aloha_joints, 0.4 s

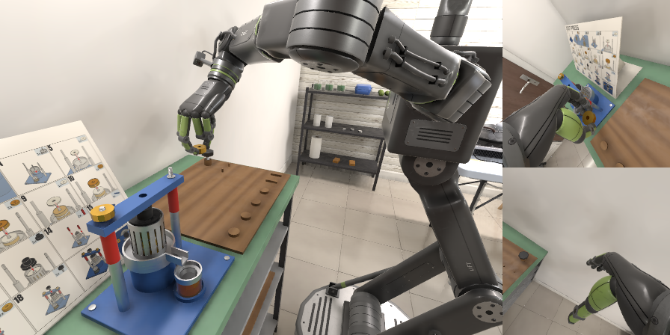R joints 119 43 -86 87 -96 89 -137, 547 -221 415, 0 0 -100, 100 0 0, 96, tips 15 -12 123, 21 106 124, 4 106 125, -13 107 122, -28 104 102. L joints 115 53 -113 104 72 -102 118, 490 351 221, 0 -1 -100, -30 -95 1, 21, tips 15 -26 124, 24 -62 125, 6 -63 125, -10 -43 56, -22 -42 51. Torso joints 454. Base. Camera 193 816 416, 32 -85 -41, -93 -37 4
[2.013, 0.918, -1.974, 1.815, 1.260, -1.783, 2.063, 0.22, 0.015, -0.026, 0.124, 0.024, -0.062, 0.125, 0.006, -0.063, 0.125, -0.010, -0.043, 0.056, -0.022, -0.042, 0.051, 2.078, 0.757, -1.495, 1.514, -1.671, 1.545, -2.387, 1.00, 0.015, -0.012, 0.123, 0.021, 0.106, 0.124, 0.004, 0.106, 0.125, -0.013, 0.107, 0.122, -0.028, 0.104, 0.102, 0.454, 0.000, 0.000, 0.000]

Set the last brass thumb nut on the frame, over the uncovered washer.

[2.070, 1.001, -1.971, 1.633, 1.242, -1.853, 1.942, 0.06, 0.016, -0.039, 0.121, 0.023, -0.056, 0.123, 0.006, -0.056, 0.122, -0.010, -0.043, 0.056, -0.021, -0.041, 0.051, 2.079, 0.756, -1.495, 1.512, -1.670, 1.546, -2.388, 1.00, 0.015, -0.012, 0.123, 0.021, 0.106, 0.124, 0.004, 0.106, 0.125, -0.013, 0.107, 0.122, -0.028, 0.104, 0.102, 0.454, 0.000, 0.000, 0.000]
